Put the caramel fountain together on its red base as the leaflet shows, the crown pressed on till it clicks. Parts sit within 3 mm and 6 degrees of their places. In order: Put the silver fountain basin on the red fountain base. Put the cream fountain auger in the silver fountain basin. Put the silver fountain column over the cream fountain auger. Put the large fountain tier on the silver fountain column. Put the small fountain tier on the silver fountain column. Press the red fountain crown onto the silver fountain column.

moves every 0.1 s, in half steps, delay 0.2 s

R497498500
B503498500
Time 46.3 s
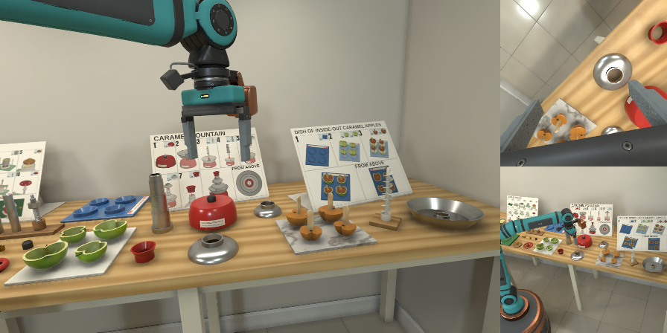C513 R485523372500600500410500544110

B511493500
B522485500
R503500500 B533478500
B542471500
B548467500
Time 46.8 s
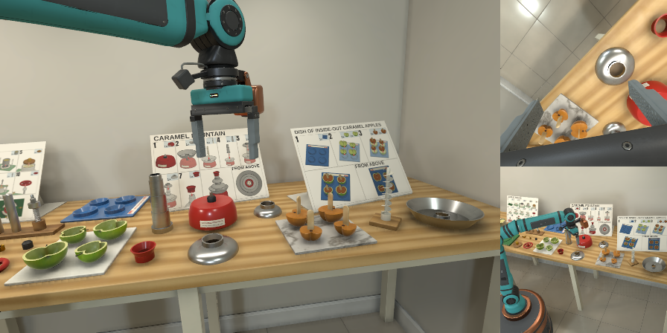C513 R491523375500600500410500544110

B553464500
B555463500
B554463500
B551465500
B546469500
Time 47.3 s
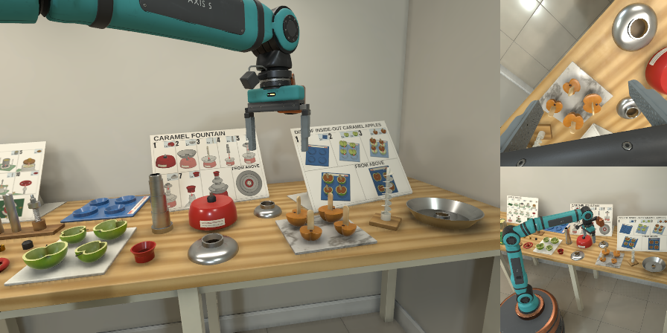C513 R518523391500600500410500544110

B538474500
B528481500
B517488500
hold
hold
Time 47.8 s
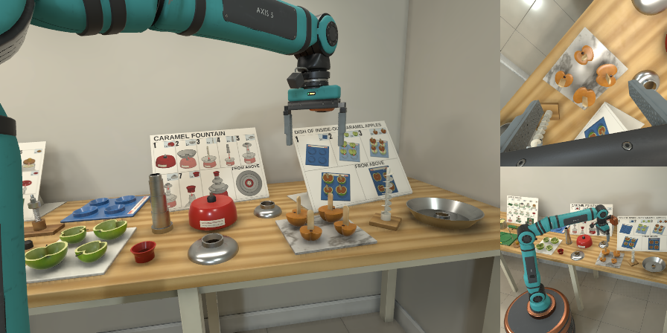C513 R539523403500600500410500544110

hold
hold
R512500511500500500494
R525500521500500500482
R543502538
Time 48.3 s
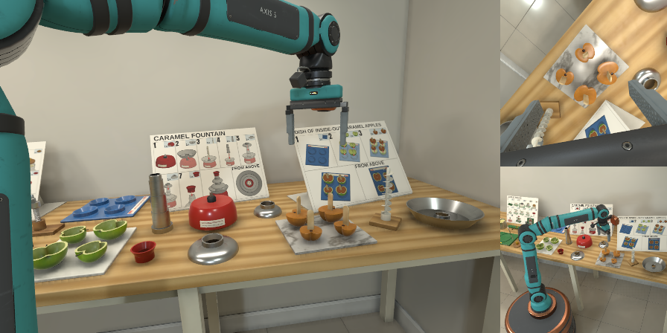C513 R540523403500600500410500544110

R556502548500500500465
R573506557
R587510561500500500491
R600518561
R606522556
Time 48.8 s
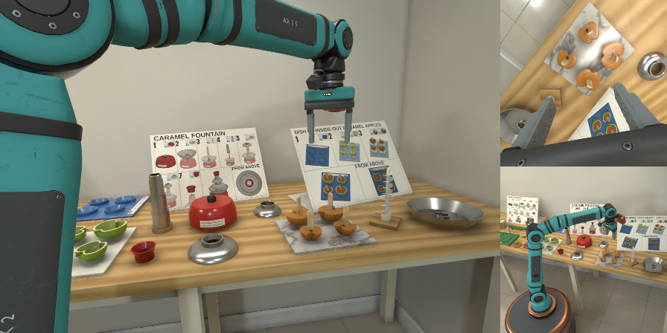C513 R552524413500600500410500544067

R611526549
R614530540
R616534533
R615538526
R615540519
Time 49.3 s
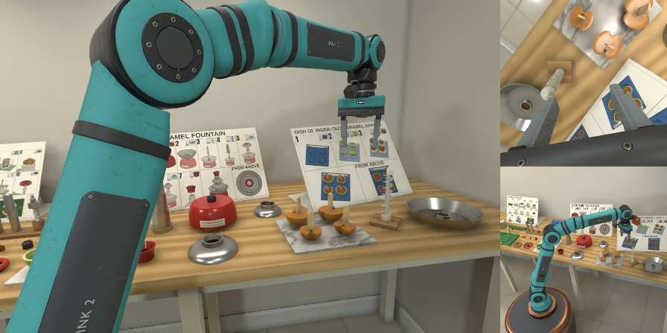C513 R577530425499600500410499544066

R615544513
R613546504
R613552494
R607554484
R605554475
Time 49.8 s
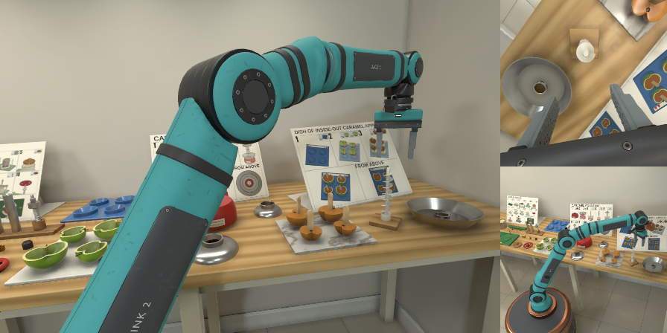C513 R604541429499600500410499544066

R594552471
R586550470
R568548474
R554546478
R533544487
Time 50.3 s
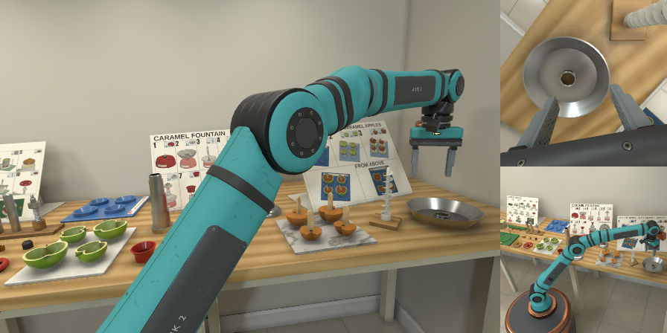C513 R627553423499600500410499544066

R517538492
R505524496
R500508497
hold
hold
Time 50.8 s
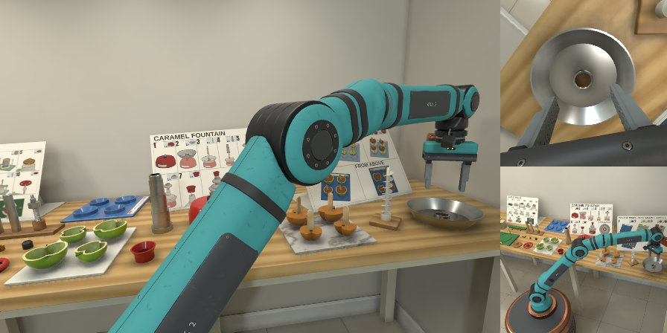C513 R633562421499600500410500544066

hold
hold
R496494498
hold
hold
R496496498
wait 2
R498508501502500499497
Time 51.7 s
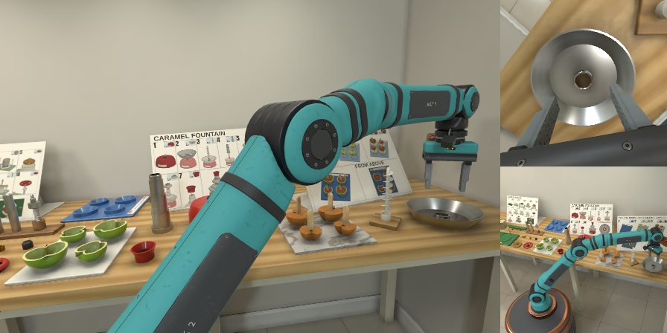C513 R633562421500600500410500544066

R501524504502500499495
R503544508
R506556508500500500496
R504562505
R502560503
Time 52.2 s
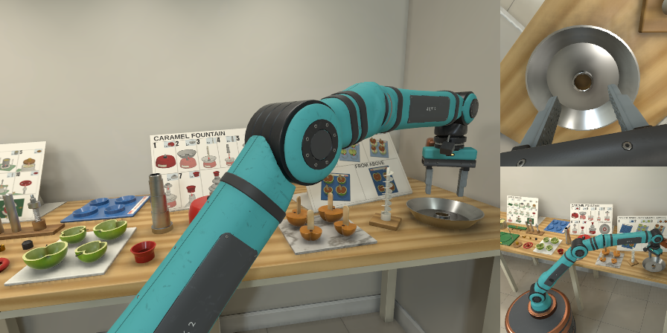C513 R634568422500600500410500544057

R498552501
R497544500499500498497
R497534500
R497524500
hold
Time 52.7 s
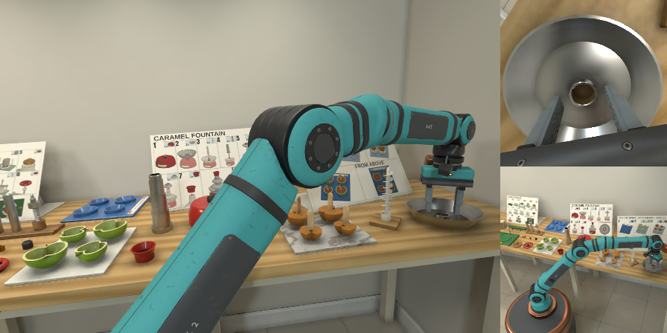C513 R635581423500600500410500544054

hold
hold
R499496498500500500472
hold
hold
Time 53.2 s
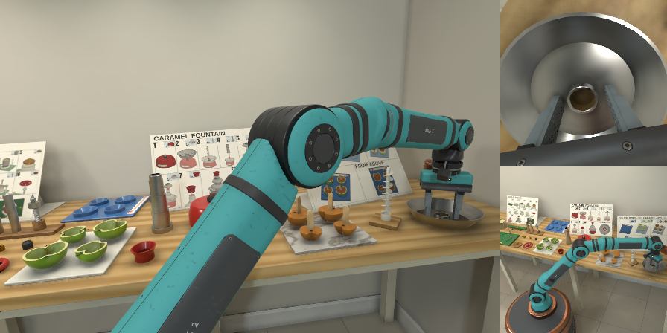C513 R634583423500600500410500544052

hold
R497494500
R497482500
R497462500
R497436500
R496416498
R496396498
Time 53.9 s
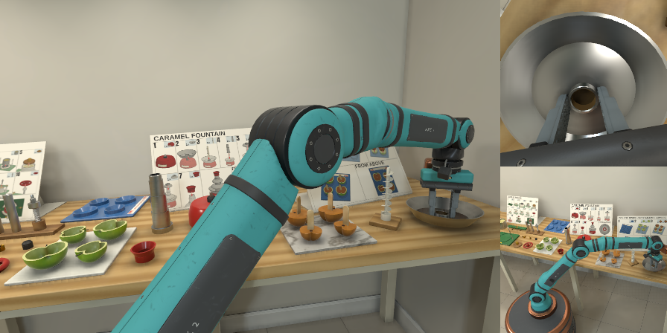C513 R635581423500600499410500544036

R492384499
R483374501
R467374503
R447380504500494500500
R428390506500488500500
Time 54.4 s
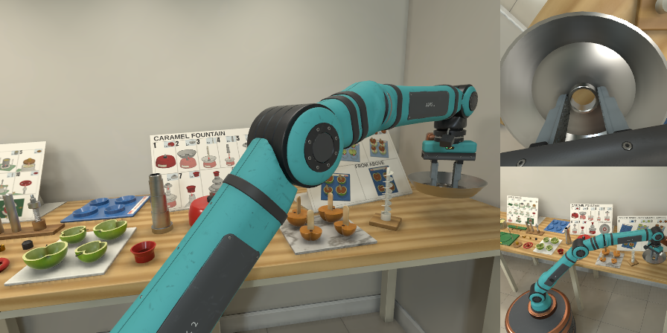C513 R634559423500600500410500544036

R412404509500482500500
R399420511500480500500
R388434510501480502500
R379446512501480502500
R375456510500480500500
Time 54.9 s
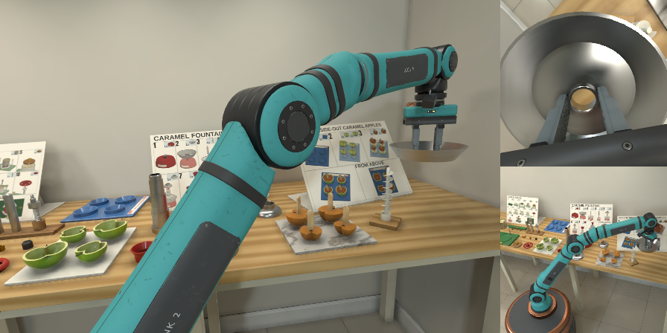C513 R618536424500600499406501535036

R373464511500480500500
R372472510500480500500
R371480511501482502500
R369490510501482502500
R369498510500484500500
